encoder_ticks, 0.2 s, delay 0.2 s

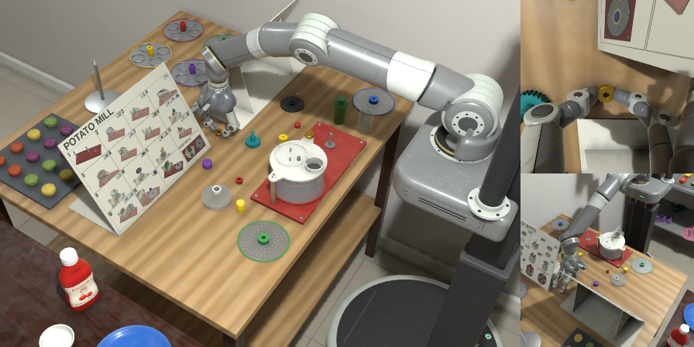R joints -12 74 -22 58 12 59 -29, 779 11 25, 5 0 -100, 100 0 5, 20, tips 0 -25 176, 30 115 165, 0 19 177, -30 117 164. Torso joints 893. Camera -149 1188 1373, 38 -58 -72, -84 -55 0
1915,2887,1796,2709,2188,2714,1723,20,0,-25,176,30,115,165,0,19,177,-30,117,164,893

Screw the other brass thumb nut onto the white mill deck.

1913,2868,1795,2723,2185,2717,1721,6,0,-17,174,30,103,173,0,10,174,-30,104,172,893
